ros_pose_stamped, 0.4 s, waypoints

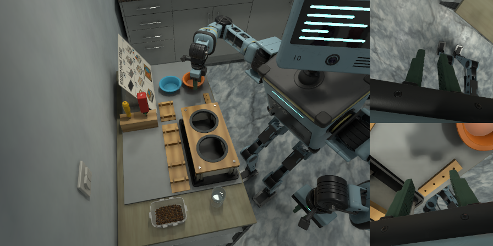R 324 -426 974, 0 1 -100, -78 -63 -1, 56. L 411 335 1052, 0 0 -100, 0 -100 0, 22. Base. Camera 834 319 1858, -29 -51 -81, -86 52 -2
right_pose: {position: {x: 0.3237, y: -0.4255, z: 0.9744}, orientation: {x: -0.903, y: 0.430, z: 0.002, w: 0.005}}
right_gripper: {position: 0.0557}
left_pose: {position: {x: 0.4107, y: 0.3352, z: 1.0519}, orientation: {x: 1.000, y: 0.002, z: 0.000, w: 0.002}}
left_gripper: {position: 0.0217}
base: {forward: 0.0000, left: 0.0000, turn_left: 0.000}

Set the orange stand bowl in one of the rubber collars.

right_pose: {position: {x: 0.2661, y: -0.5516, z: 0.9379}, orientation: {x: -0.901, y: 0.433, z: 0.003, w: 0.002}}
left_pose: {position: {x: 0.4107, y: 0.3351, z: 1.0519}, orientation: {x: 1.000, y: 0.002, z: 0.000, w: 0.001}}
